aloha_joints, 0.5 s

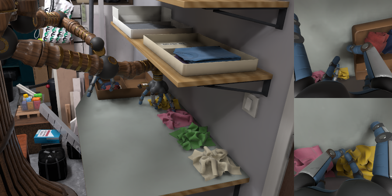R joints -19 66 -57 31 50 -84 -3, 785 189 817, 0 0 -100, 68 73 0, 0, tips 0 -1 177, 115 0 177, 2 17 175, -117 0 176. L joints 77 85 -111 136 61 -74 11, 500 330 903, 18 0 -98, -59 80 -11, 40, tips 0 30 179, 146 0 158, 0 -29 179, -146 0 158. Torso joints 351. Camera 379 -1275 1552, 21 89 -41, 98 -22 3
[1.336, 1.485, -1.939, 2.370, 1.072, -1.299, 0.196, 0.20, 0.000, 0.030, 0.179, 0.146, 0.000, 0.158, 0.000, -0.029, 0.179, -0.146, 0.000, 0.158, -0.325, 1.153, -0.995, 0.537, 0.876, -1.474, -0.049, 0.00, 0.000, -0.001, 0.177, 0.115, 0.000, 0.177, 0.002, 0.017, 0.175, -0.117, 0.000, 0.176, 0.351]

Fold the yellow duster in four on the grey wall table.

[1.335, 1.485, -1.939, 2.371, 1.072, -1.300, 0.197, 0.21, 0.000, 0.030, 0.179, 0.146, 0.000, 0.158, 0.000, -0.030, 0.179, -0.146, 0.000, 0.157, -0.243, 1.111, -1.009, 0.739, 0.846, -1.537, 0.031, 0.00, 0.000, 0.024, 0.158, 0.116, 0.000, 0.177, 0.000, -0.016, 0.151, -0.116, 0.000, 0.177, 0.351]
